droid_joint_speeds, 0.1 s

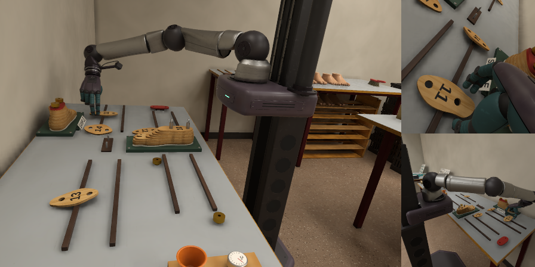R joints 51 90 64 39 -34 86 -111, 589 -250 28, -1 0 -100, 0 100 0, 52, tips 15 13 125, 24 80 126, 6 80 126, -10 40 66, -21 40 59. Torso joints 696. Base. Camera 458 899 378, -25 -90 -35, -97 23 10

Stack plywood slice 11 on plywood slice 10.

[0.00, 0.00, -0.01, 0.00, 0.01, 0.00, 0.00, 0.53, 0.001, 0.021, 0.000, 0.000, -0.036, 0.000, 0.000, -0.026, 0.000, 0.000, 0.000, 0.000, 0.000, 0.000, 0.000, 0.000, 0.000, 0.000, 0.00]
